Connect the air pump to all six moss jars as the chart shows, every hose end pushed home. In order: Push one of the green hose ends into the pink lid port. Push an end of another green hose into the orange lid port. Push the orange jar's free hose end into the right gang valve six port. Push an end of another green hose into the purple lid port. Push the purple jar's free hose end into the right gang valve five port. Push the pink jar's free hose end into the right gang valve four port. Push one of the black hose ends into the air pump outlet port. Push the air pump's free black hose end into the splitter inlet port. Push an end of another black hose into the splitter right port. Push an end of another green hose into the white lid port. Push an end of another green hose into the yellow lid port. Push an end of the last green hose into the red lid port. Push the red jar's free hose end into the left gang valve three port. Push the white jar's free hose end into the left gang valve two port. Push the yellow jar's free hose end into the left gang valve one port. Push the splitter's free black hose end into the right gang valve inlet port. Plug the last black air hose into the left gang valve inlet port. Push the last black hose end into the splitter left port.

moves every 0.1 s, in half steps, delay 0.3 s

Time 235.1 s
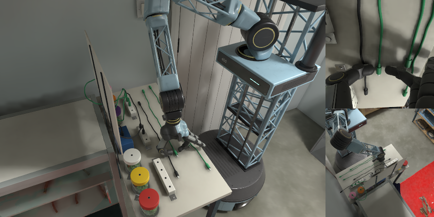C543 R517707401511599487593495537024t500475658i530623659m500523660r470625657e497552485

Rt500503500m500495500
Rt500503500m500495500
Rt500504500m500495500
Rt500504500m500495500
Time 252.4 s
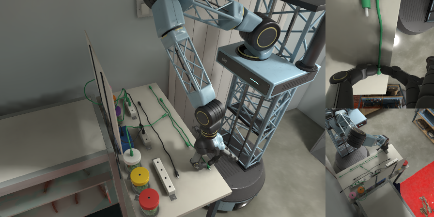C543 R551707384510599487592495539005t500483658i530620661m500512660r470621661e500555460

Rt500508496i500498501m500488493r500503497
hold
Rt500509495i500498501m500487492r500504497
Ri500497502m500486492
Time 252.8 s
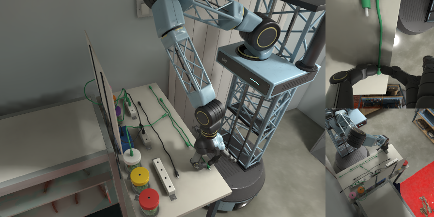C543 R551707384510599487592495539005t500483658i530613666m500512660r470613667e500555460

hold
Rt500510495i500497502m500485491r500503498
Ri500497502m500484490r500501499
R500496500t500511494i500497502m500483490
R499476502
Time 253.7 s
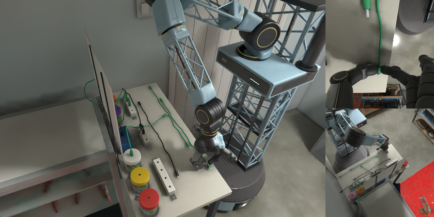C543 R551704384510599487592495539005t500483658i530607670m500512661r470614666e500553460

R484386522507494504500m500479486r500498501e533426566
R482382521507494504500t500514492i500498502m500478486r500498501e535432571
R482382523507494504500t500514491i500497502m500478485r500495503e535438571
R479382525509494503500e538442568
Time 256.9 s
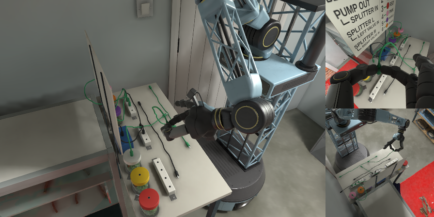C543 R506637373427554541554509584005t500483659i530595676m500511661r470599675e529528436

R446602465521478530500e514606414
R450594473516480527500e525588424
R455582483512484521500e537566432
R459570490508488513500e548544440
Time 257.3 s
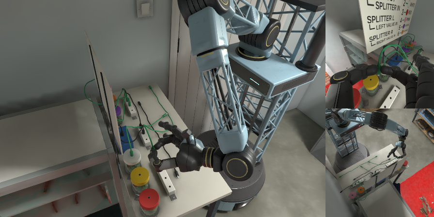C543 R493657363411527537540503592005t500483659i530595676m500511661r470599675e529550414

R468554496506490508500e541532455
R478538497503494505500e519526475
R487520500501496503500e506516489
R496508501
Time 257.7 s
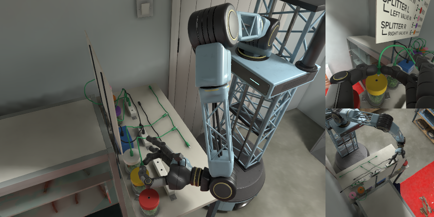C543 R484673360406512531531500595005t500483659i530595676m500511661r470599675e536565400

hold
hold
hold
hold
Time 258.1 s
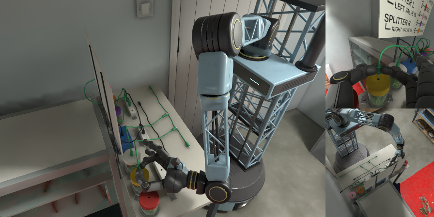C543 R482677360405510529529500596005t500483659i530595676m500511661r470599675e539569396

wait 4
R499506502499500497500
R499512502498500493500
R499512502
R500510500
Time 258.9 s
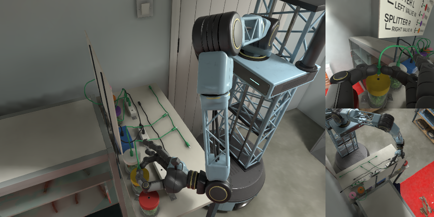C543 R482677360405510528529500596005t500483659i530595676m500511661r470599675e539569396

R500510500
R500510500
R500508500
R502510501t500518488i500499500m500473481r500499500
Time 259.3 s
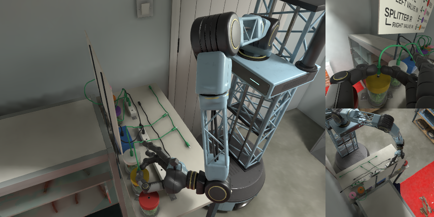C543 R482679360405513528529500596005t500483659i530595676m500511661r470599675e538569397

hold
hold
Rr500497501
hold
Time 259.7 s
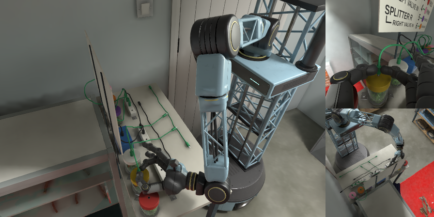C543 R482681360405513528529500596004t500483659i530595676m500511661r470598675e538571397

hold
R502508501
R502512501
R502516501
R502518501
R503520499
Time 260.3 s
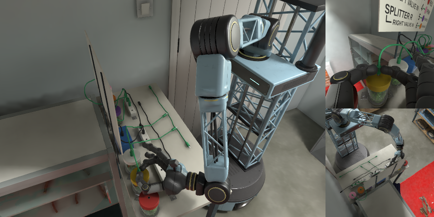C543 R482681360405513528529500596004t500483659i530594676m500511661r470595676e538571396

R503522499
R504522499
hold
hold
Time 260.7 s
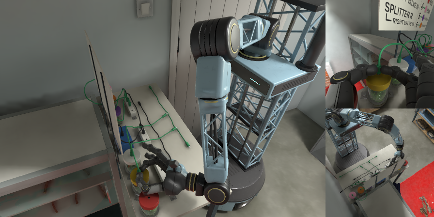C543 R482682360405513528529500596004t500483659i530594676m500511661r470595676e538572396

R502514501
hold
R502508501
Rt500514492m500478486
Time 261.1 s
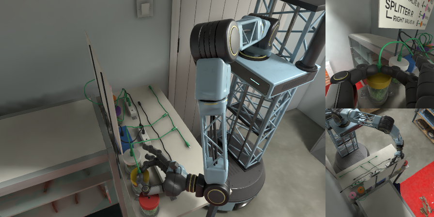C543 R482684360405513528529500596004t500484659i530594676m500511661r470595676e538574396

R502504501t500505497m500492496
R502500501t500499500m500500501
Rm500501500
R499500502t500499500
Rt500499500m500501500
Rt500496500m500504500
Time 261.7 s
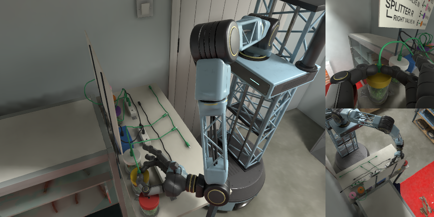C543 R482684360405513528529500596005t500483659i530594676m500511662r470595676e538573396

Rt500493499i500510495m500509499r500510495
Rt500489500i500517491m500511498r500517491
Rt500489500i500517491m500507499r500517490
Ri500516489r500516489
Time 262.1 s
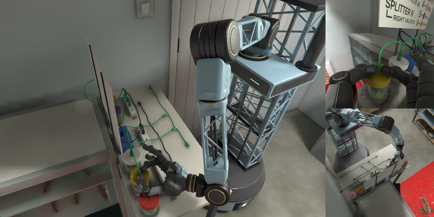C543 R482684360405513528529500596010t500481659i530595676m500514662r470595676e538573396

R500498500t500495499i500514489r500514490
R500494500501500504500i500511491r500511492
R499490497502500507500t500500499r500506495
R499490497502500507500t500504501r500502498
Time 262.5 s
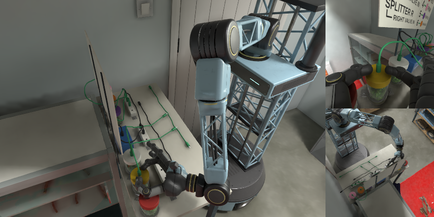C543 R482684360405513528529500596029t500470658i530615665m500523660r470616664e538573396

R498492499t500506501r500502498
R499496502i500501499
hold
hold
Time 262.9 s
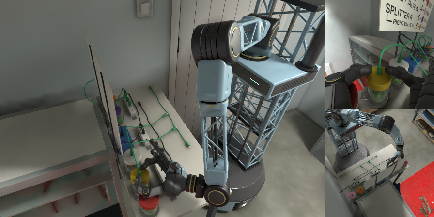C543 R482682359405509529529500596028t500471658i530624658m500523660r470622660e539574395

Rt500500499m500499500r500502498
Rt500503500m500495500
Rt500504500
Rt500504500m500495500
Rt500504500m500495500
Rt500504500m500495500
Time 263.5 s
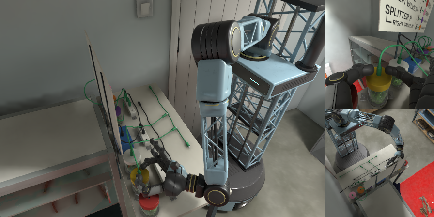C543 R481682360405509529529500596023t500475658i530624657m500521660r470622659e539573395

Rt500504500m500495500
Rt500504500m500495500
Rt500504500m500498500
Rt500504500m500500499
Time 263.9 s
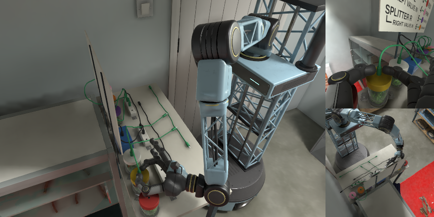C543 R481682360405509528529500596012t500480658i530624657m500515660r470622660e539573395

Rt500502498i500498502m500494497r500502498
Ri500496503r500500499
Rt500502498i500496504m500493497r500499500
Ri500496504
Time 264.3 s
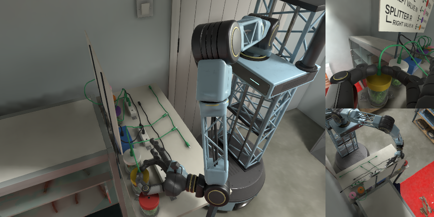C543 R482682360405509528529500596006t500483659i530624657m500513661r470622660e539573395

Rt500503498i500495504m500493497r500502498
Rt500504498i500496503r500503497
Rm500492496r500503497
Rt500505497i500497502m500491495
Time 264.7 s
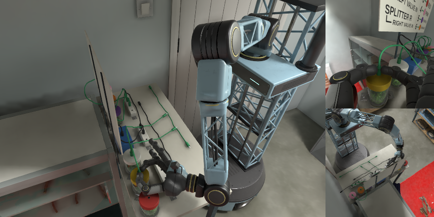C543 R482682360405509529529500596006t500483658i530621660m500512660r470616664e539573395

Ri500496503m500490495r500504497
Rt500506497i500496503m500489495r500504497
hold
Rt500507496i500497502m500488493
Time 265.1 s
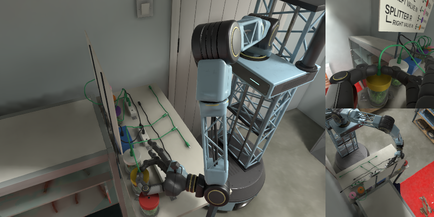C543 R482682360405509529529500596005t500483658i530616664m500512660r470613666e539573395

R500500500499500502500
Ri500497502m500486492r500500499
Rt500508496
Rt500509495i500497502m500485491r500500499
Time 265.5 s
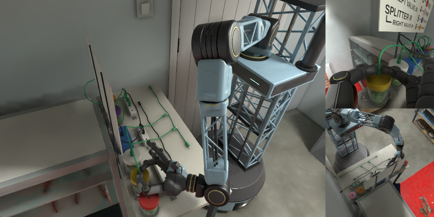C543 R482682360405509529529500596005t500483658i530612667m500512660r470616665e539573395

hold
Ri500497502m500483490r500504497
Rt500510494r500504497
Ri500497501m500482489
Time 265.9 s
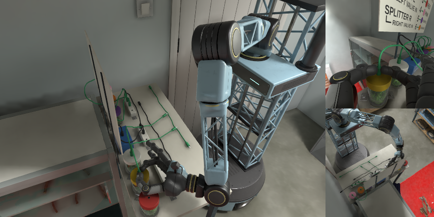C543 R482682360405509529529500596005t500483658i530610668m500512660r470611668e539574395

hold
Rt500511493i500498501m500481488r500502498
hold
Rt500512493i500498502m500479487r500502498
hold
Rt500513492i500497502m500478486r500504497
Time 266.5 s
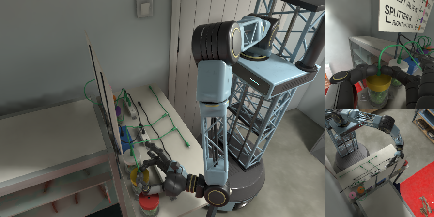C543 R482682360405509529529500596005t500483658i530605671m500512660r470610669e539574395

hold
Rt500514491m500477484
hold
Rt500515491i500498501m500476483r500504497
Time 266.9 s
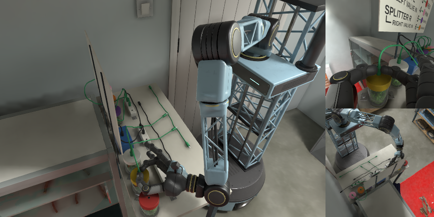C543 R482682360405509529529500596005t500483658i530602673m500512661r470606671e539574395

hold
Rt500516490i500497501m500474482r500503498
hold
R500502500i500497501m500473481r500503498
R500504500i500496502
R500508500
R500512500
R500516500
R500518500
R500518500
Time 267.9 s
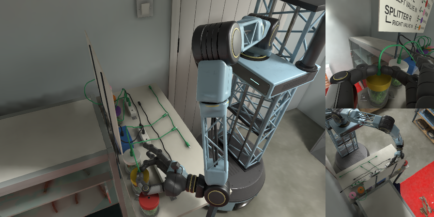C543 R482682360405508529529500596005t500483658i530596676m500512661r470605672e539574395

hold
hold
R500508500t500514491m500477484
R503500499t500506497m500489495r500501499
